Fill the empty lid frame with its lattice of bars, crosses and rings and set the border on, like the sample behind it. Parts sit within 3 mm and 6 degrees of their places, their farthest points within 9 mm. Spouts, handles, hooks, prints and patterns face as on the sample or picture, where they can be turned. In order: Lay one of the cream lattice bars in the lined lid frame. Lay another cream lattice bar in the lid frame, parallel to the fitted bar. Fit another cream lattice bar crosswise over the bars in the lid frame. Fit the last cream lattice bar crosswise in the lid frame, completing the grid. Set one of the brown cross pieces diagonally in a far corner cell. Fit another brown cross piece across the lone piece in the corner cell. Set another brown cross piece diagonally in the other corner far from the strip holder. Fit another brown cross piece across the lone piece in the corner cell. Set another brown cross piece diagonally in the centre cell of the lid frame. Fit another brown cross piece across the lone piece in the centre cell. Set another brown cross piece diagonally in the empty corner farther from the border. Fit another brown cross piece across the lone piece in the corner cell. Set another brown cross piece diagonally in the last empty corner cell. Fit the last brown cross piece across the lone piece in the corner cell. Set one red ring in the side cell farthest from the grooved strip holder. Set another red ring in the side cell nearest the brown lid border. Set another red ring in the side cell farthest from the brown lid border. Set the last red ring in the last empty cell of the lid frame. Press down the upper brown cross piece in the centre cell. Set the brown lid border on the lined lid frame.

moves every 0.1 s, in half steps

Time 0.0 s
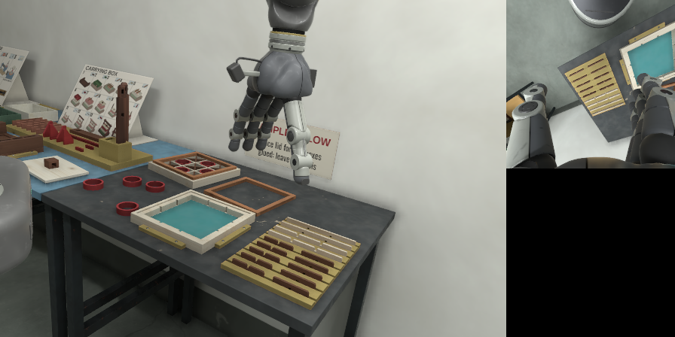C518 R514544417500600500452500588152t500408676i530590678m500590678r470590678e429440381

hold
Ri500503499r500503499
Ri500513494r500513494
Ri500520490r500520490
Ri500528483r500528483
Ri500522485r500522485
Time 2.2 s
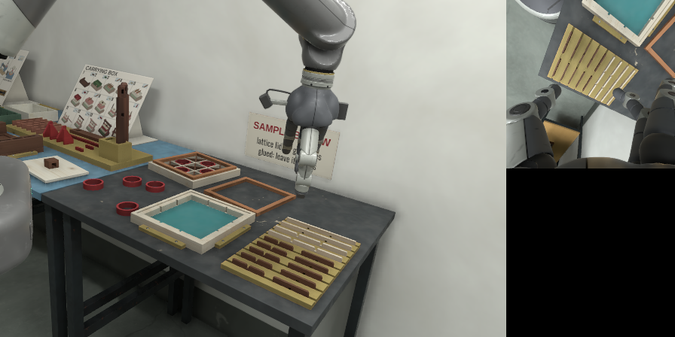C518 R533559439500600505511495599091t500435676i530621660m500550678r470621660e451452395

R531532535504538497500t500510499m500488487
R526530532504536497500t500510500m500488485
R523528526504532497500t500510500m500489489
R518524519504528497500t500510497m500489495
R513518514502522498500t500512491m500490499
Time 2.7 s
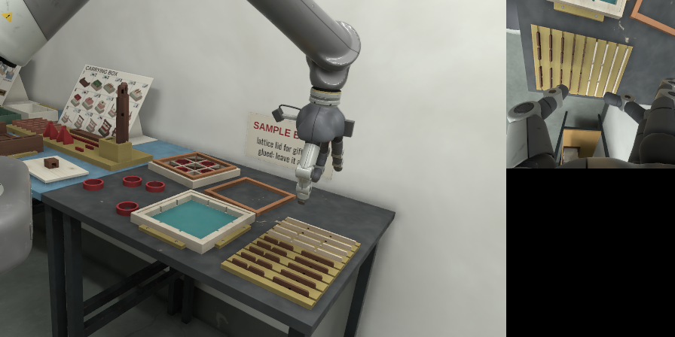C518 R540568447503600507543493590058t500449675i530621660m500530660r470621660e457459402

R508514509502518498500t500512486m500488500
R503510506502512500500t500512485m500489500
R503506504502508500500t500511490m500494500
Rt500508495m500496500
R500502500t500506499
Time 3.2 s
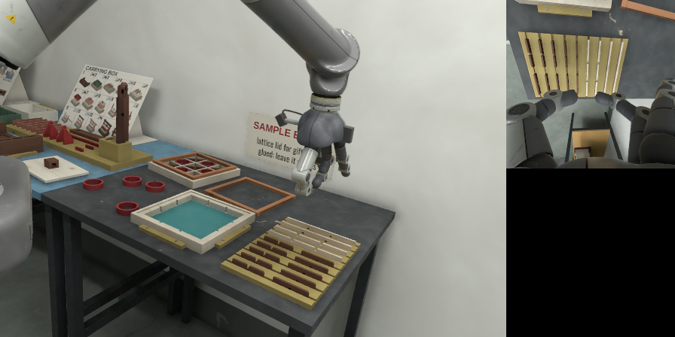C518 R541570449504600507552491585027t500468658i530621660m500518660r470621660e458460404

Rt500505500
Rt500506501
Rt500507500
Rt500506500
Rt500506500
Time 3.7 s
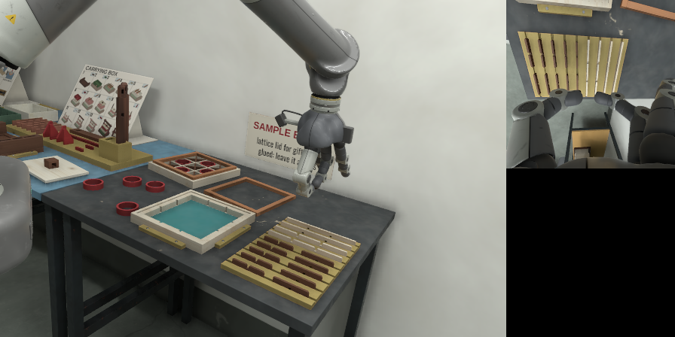C518 R541570449504600508552491585017t500476658i530621660m500516660r470621660e458460404

R500506500t500505500
R500520500t500501499m500499499
R500542500t500502498i500502498m500495497r500502498
R502566502t500502500i500505496m500501500r500505496
R502582502
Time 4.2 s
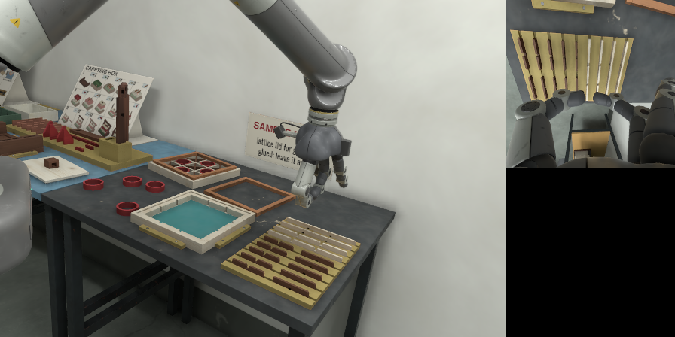C518 R541579449504600507552492585011t500480657i530621660m500514659r470621660e461463405

R502588502i500504496m500503501r500504496
R500582502i500501499r500501499
R500570502
R500554500
R500534500
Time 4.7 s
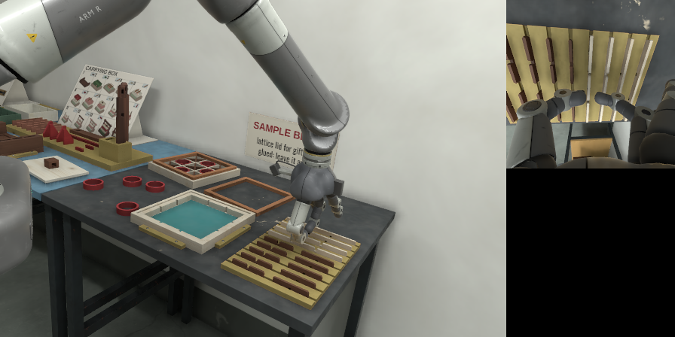C518 R542600449504600507552492585012t500481658i530625657m500517660r470625657e468472409

R500518500
hold
hold
hold
hold
R502504500t500504500m500497500
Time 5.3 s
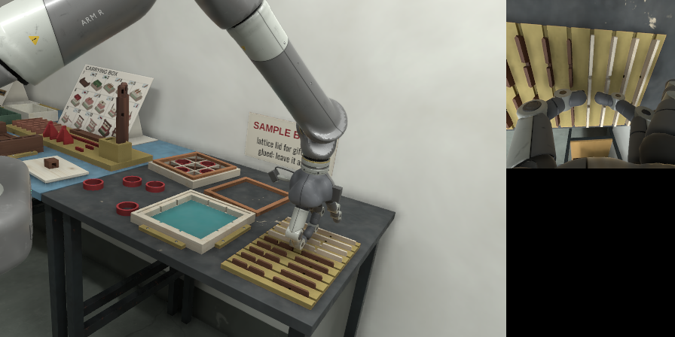C518 R542602449504600508552491585012t500481658i530625657m500517660r470625657e469473409

R502510500t500505500m500495500
R500510500t500505500
R500506500t500504500m500495500
Rt500504500m500495500
Rt500504500m500495500
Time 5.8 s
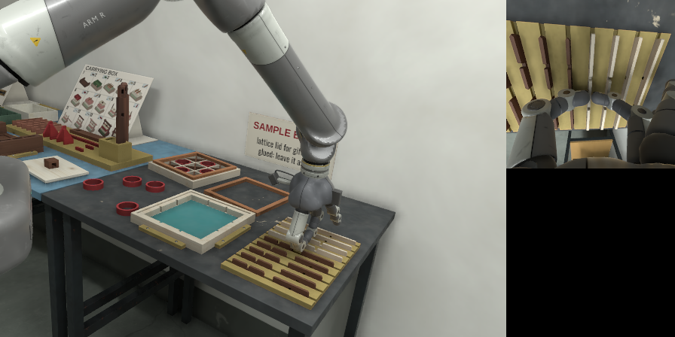C518 R542604449504600508552491585000t500487658i530625657m500510660r470625657e469474409

Rt500504500
Rt500501499i500499501m500498499r500499501
R500502500t500502497i500494505m500495496r500494505
Ri500493506r500493506
Rt500503498i500493506m500494498r500493506
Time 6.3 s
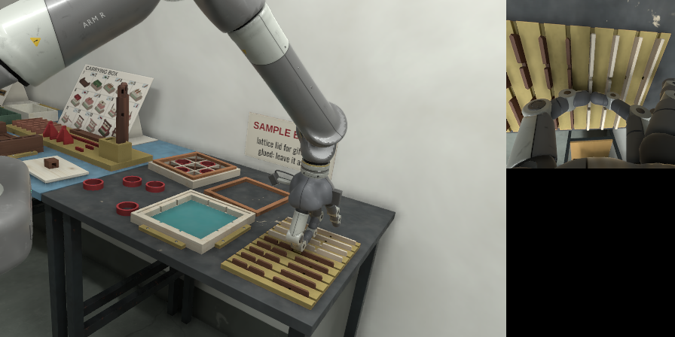C518 R542604449504600508552491585000t500487658i530620661m500509659r470620661e469474409

R500498500i500492506m500495498r500492506
R500496502i500492506r500492506
R498488502t500504498i500492506r500492506
R491480504i500492505r500492505
R474474505i500495503r500495503
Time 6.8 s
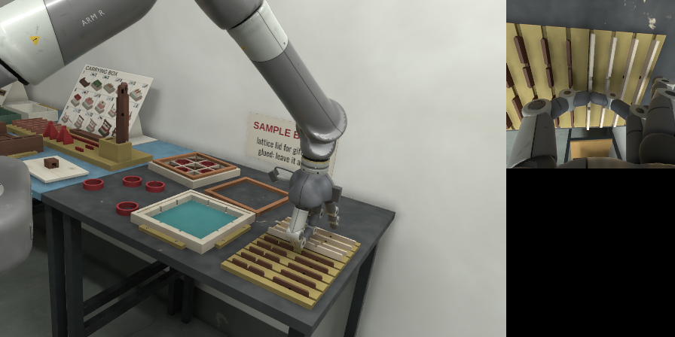C518 R541602450504600508552491585000t500488658i530609669m500509660r470609669e468472409

R458472506
R437472512i500497502r500497502
R418476518500500500500
R402486522
R393496524500500500500
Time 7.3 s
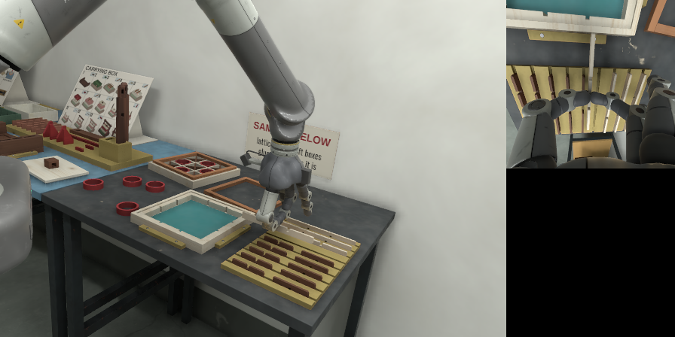C518 R522595453505600508552490585000t500488658i530604672m500509660r470604672e456461409

R391500525
R391500525
R391500525
R392500522500500500500
R402500520
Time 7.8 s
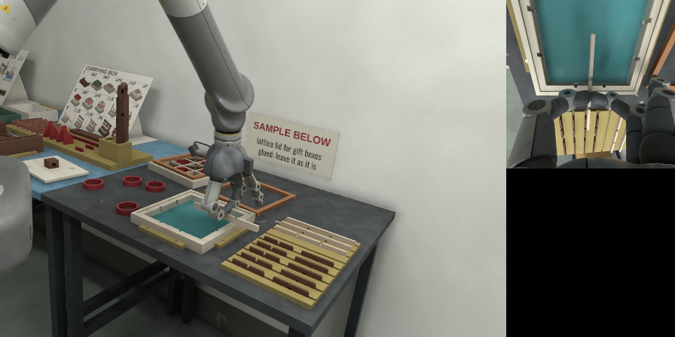C518 R495596459506599508552490585000t500488658i530604673m500509660r470604673e440452411

R414502518
R436504514500500502500
R453508511
R473510507
R487510505
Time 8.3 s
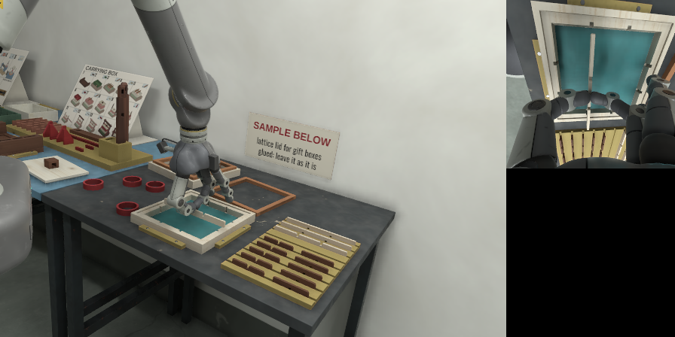C518 R476597464506599508552490585000t500488658i530604673m500509660r470604673e432450412

R494506501
hold
hold
hold
R493504503507500497500
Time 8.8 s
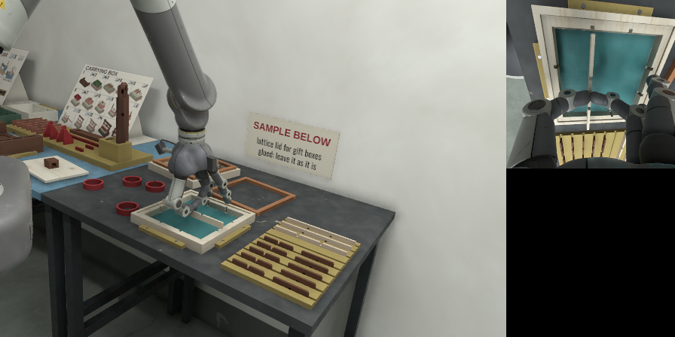C518 R475598464506599509552489585000t500488658i530604673m500509660r470604673e433450413

R485508507513500493500
R487506507506500497500
R493504505498500500500
hold
hold
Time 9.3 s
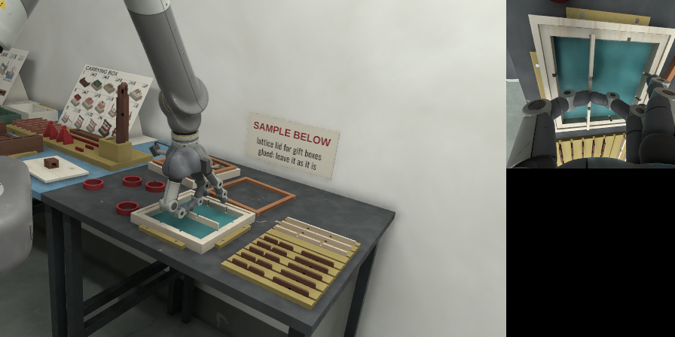C518 R472599465508599512552486584000t500488658i530604673m500509660r470604673e432450413

hold
R502502502496500503500
R502504502493498505500
R500506502
R500504500498500500500
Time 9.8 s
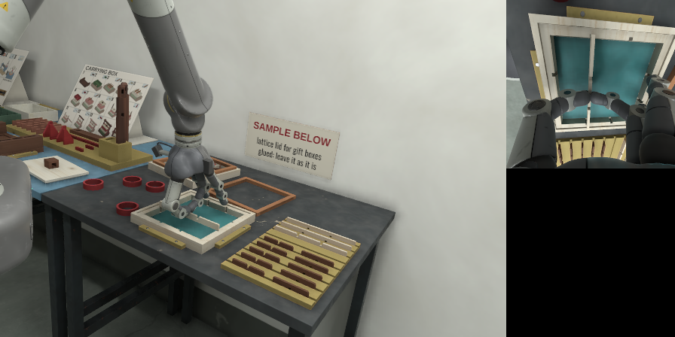C518 R473600466505599509552490585000t500488658i530604673m500509660r470604673e433451414

R500504500
R500504500
R500504500
R500506498
hold
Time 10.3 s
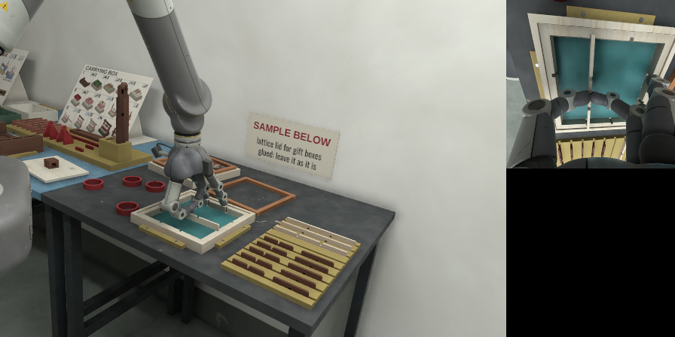C518 R472601466506599509552489585000t500488658i530604673m500509660r470604673e433451415

hold
hold
hold
R500506500500502500500
hold
R500506498502500500500
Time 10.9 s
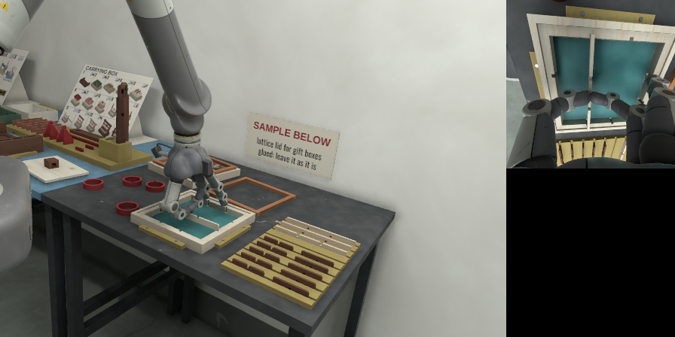C518 R472601466506599509552489585000t500488658i530604673m500509660r470604673e433451415

R500508498
hold
R500508498
R500508498502502498500
R502510500
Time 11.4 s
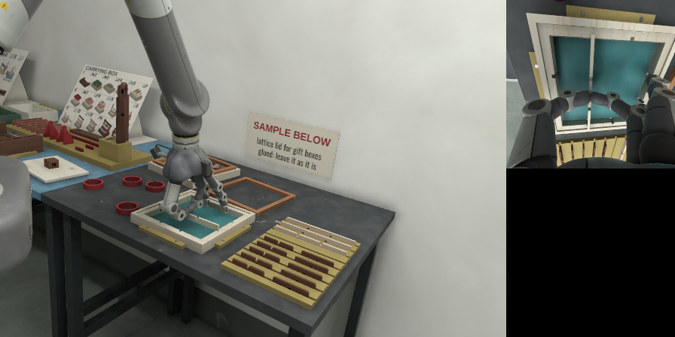C518 R472601465507599511552487584000t500488658i530604673m500509659r470604673e433451415

R502510500500500500500
hold
hold
R502504500
R502502500502500500500
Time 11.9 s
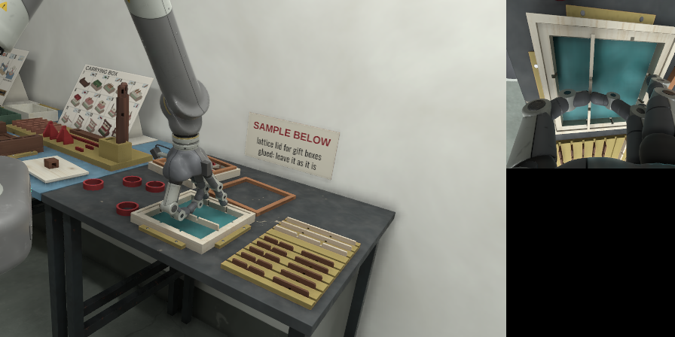C518 R472601465507599511552487584000t500488658i530604673m500509659r470604673e433451415

R500498500504500499500
R500496498504500497500
R500496500
hold
hold
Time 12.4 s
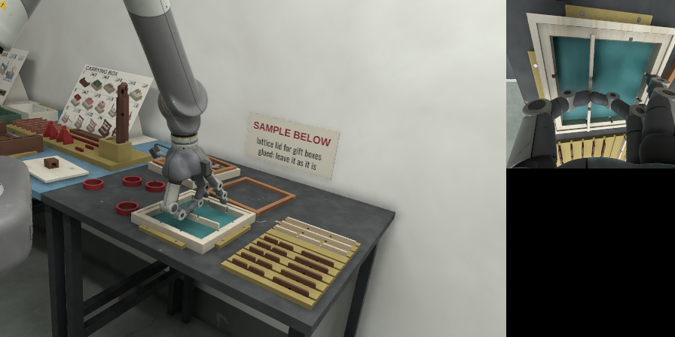C518 R473601465508599513552485584000t500488658i530604673m500509660r470604673e432450413

hold
R502498500495502507500
R502496502490502512500e506508511
R502498502
R500502500496500503500
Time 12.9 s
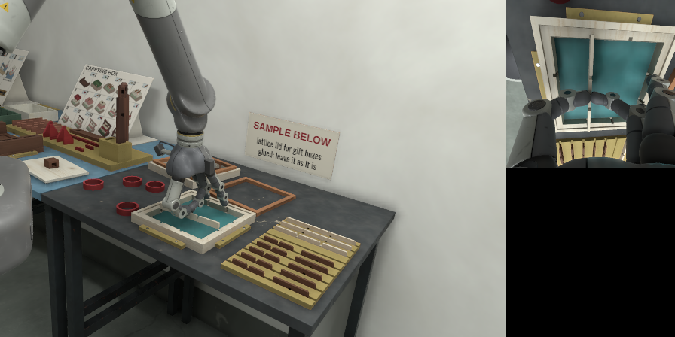C518 R473600466503600508553492584000t500488658i530604673m500509660r470604673e433452415

R500504500
R500506500
R500506500
hold
R500504500
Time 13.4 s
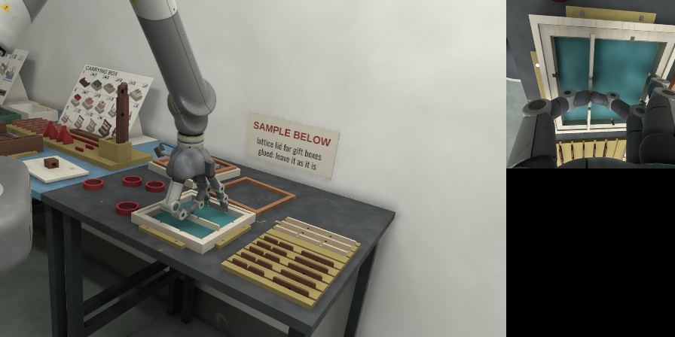C518 R473601466503600507553492584000t500488658i530604673m500509660r470604673e434452416

hold
hold
R500508500
R500512500
R500518500
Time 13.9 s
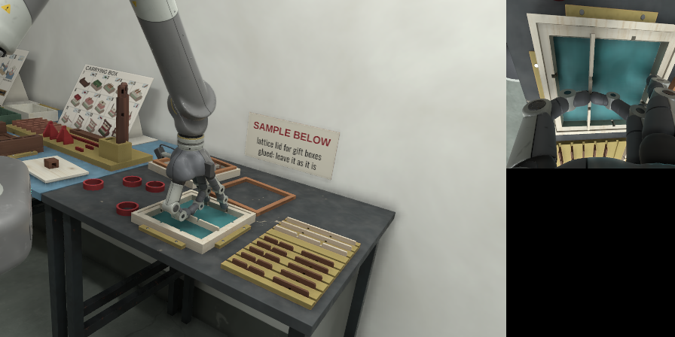C518 R473602466503600507553492584000t500488658i530604673m500509660r470604673e434453416

R500520500502500500500
R500518500
R500516500
R500518500
R500516500
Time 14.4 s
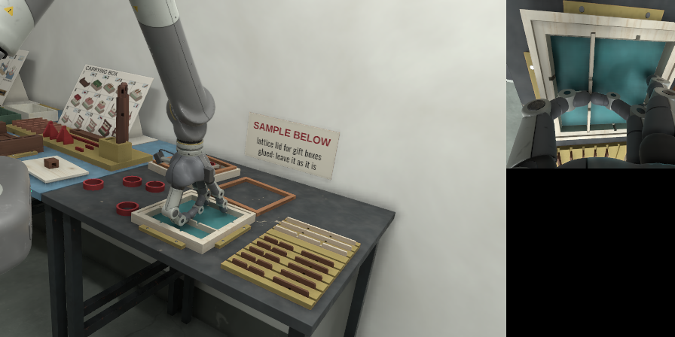C518 R473605466503600508553491584000t500488657i530604673m500509659r470604673e436454418

R500516500
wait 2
R500506500t500502500m500497500
R500498500t500501500m500499500
R500492498t500498500m500501500
R500488500t500497500m500503500
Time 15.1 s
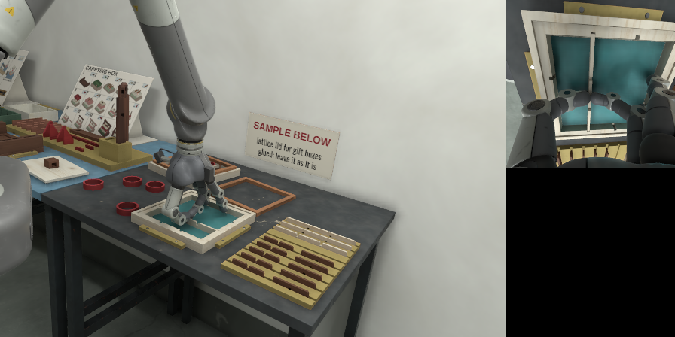C518 R473604466503600508553491584000t500487657i530604673m500509659r470604673e435454417

R504484499t500495500i500503498m500505500r500503498
R510482498i500509494r500509494
R526480497t500497500i500513491m500504501r500513491
R546480493i500514490m500503501r500514490
R569480489502500498500i500512491r500512491
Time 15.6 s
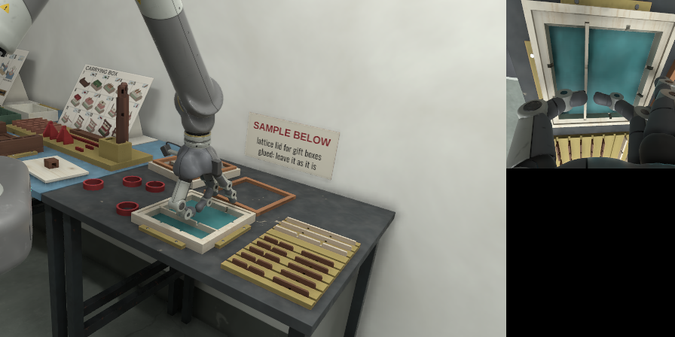C518 R478599465503600508553491584009t500482657i530616665m500515659r470616665e436452414

R590482489i500508493r500508493
R607488486t500499501i500505496r500505496
R617496484
R621500483502500498500i500505496r500505496
R621500483i500504497r500504497
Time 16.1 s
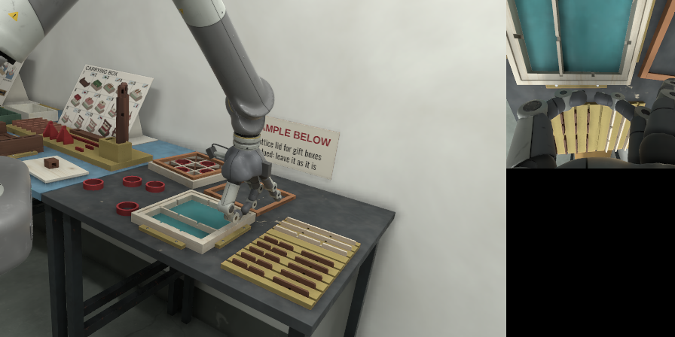C518 R508597461504599509553490584011t500482658i530623659m500516660r470623659e449458412

R619500484501500496500i500502498r500502498
R617502484
R607508484504498497500
R593516487i500502498r500502498
R571520491502500498500
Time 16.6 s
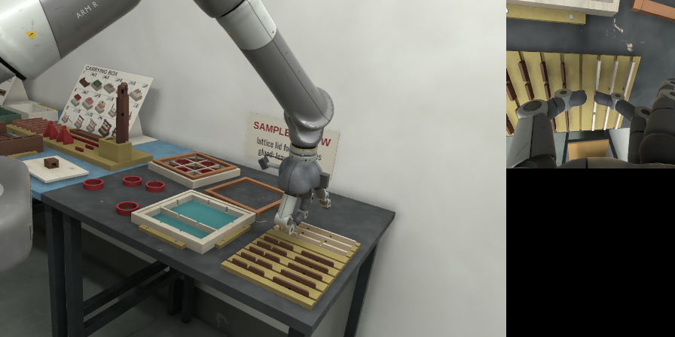C518 R536598457505599511552488585011t500481658i530623659m500516660r470623659e466471410

R550520495
R530516496
R516510497
R506506499
hold
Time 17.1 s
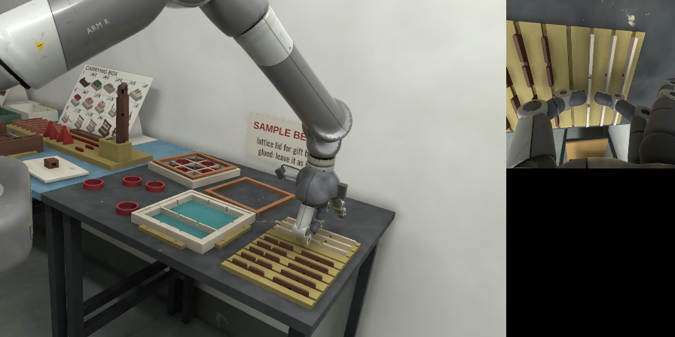C518 R546602456506599511552488585011t500481658i530623659m500516660r470623659e471477410

R500500500500500498500
hold
hold
R498504500t500505500i500502498m500496501r500502498
R498510502502500500500
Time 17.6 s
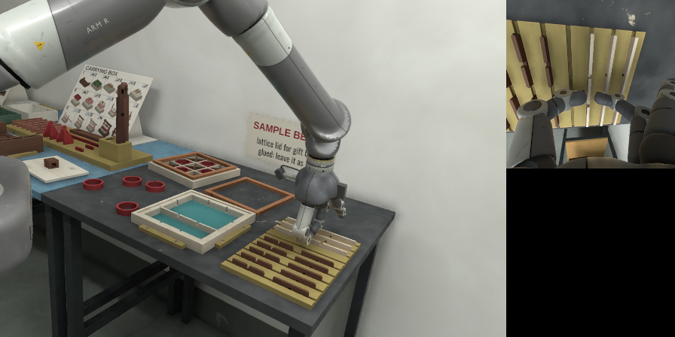C518 R546603456507599511552487585010t500482658i530623659m500516660r470623659e471476410

R498512502t500505499m500495500
R500508500t500504500m500495500
Rt500504500m500495500
Rt500504500m500496500
Rt500500499m500498499
